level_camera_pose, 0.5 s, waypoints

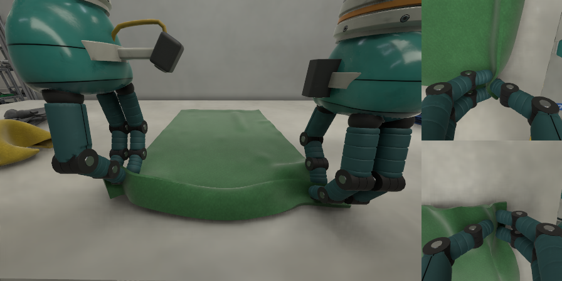R 135 123 144, 0 100 -1, -4 0 -100, 0, tips 0 -6 141, 12 12 145, -12 11 145. L -105 104 143, 1 100 -1, -2 -1 -100, 0, tips 0 6 142, 12 -7 144, -12 -6 144. Base. Head 0 25. Camera 944, 0 42 91, 100 0 0
R534531286500600499496500400000t500500500i500500500m500500500 L474526286501600499498499400000t500500500i500500500m500500500 B500500500 E500500

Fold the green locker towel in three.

R534521289501600496496496400000t500521487i500480491m500480491 L474518290501600495498495400000t500477485i500519490m500519490
